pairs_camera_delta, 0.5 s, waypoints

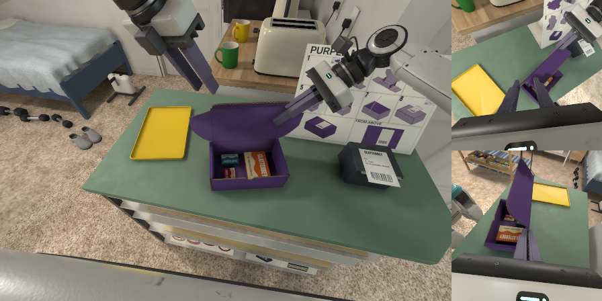R 147 -89 509, -70 47 53, -5 -78 62, 2. L -48 -148 409, 39 38 84, 81 29 -50, 38. Base. Head 8 52. Camera 502, 0 -62 -79

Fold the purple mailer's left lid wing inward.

R: position x=+0 y=-1 z=+0 rotation rx=+0.1 ry=+0.3 rz=+0.2 grip=-2 | L: position x=-27 y=-10 z=+34 rotation rx=+13.4 ry=+12.7 rz=+11.6 grip=+10 | base forward=+0 left=+0 turn_left=+0.0
